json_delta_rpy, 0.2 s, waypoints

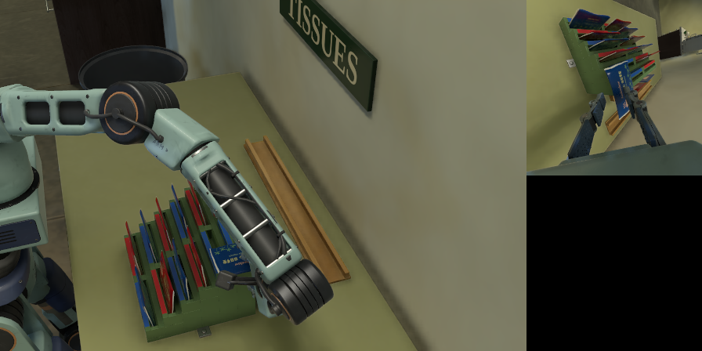R 441 -298 163, 0 77 -63, 1 63 77, 42. Base. Camera 218 -1031 971, 25 75 -61, 95 -32 -1

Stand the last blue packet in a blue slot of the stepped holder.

{"arm": {"position": {"x": -0.1, "y": 8.5, "z": -1.0}, "rotation": {"roll": 3.6, "pitch": -0.3, "yaw": 0.0}}, "base": {"forward": -0.2, "left": -0.2, "turn_left": 0.0}}
